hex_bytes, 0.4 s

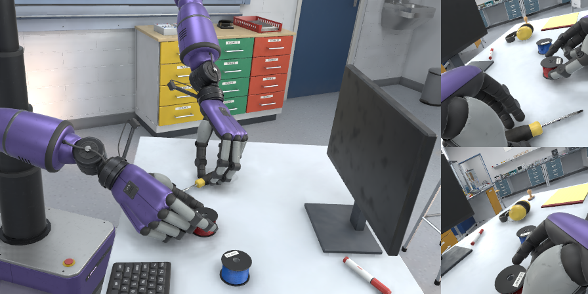R 10 676 965, 81 53 24, 34 -10 -93, 53, tips 26 27 217, 27 137 219, 11 76 130, -17 70 116, -38 68 105. L 22 691 1215, -17 94 -31, -69 11 71, 41, tips 27 -50 217, 42 -117 219, 11 -117 219, -17 -70 115, -37 -68 104. Camera 722, 4 44 90, 100 -8 0

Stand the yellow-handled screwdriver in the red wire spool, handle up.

7E97FD812800800800C188088998037FF772800800800800800800800800800800800801800800800800C8E80B7BD7F58088348088008437FF800800800800800800
